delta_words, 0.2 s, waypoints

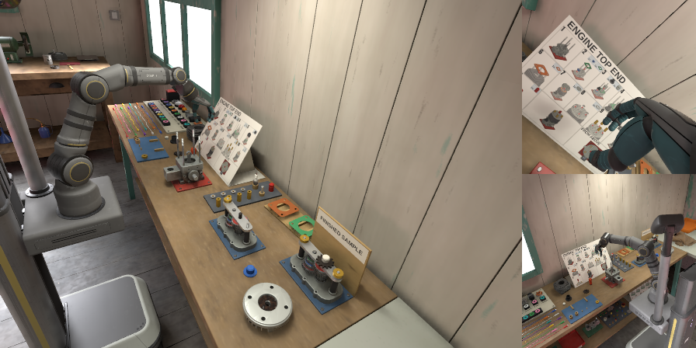R -211 475 1231, 0 100 -1, 90 0 45, 41, tips 12 12 104, 20 65 105, 5 66 105. Base. Camera 726, 4 51 86, 100 -8 0

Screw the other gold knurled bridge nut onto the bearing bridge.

R left 118 up 12 away 76 cw 1 open 1t499500500i500500500m500500500 B501500500
